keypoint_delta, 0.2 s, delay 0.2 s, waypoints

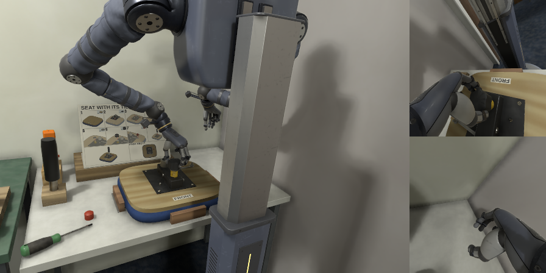R 51 367 1286, 0 100 0, 45 0 89, 41, tips 15 19 124, 24 75 125, 6 75 125, -10 40 66, -22 39 59. L -84 424 923, -1 100 1, -94 -1 33, 44, tips 15 -15 124, 23 -74 125, 5 -74 125, -10 -43 56, -22 -42 51. Base. Camera 589, 3 31 95, 100 -8 0

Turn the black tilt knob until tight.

R500500501502500502497501495t500501500m500499500r500500499l500500500 L500500502528500513476500485t502456485i498523493m500523492r500501500l501501501 B500500500
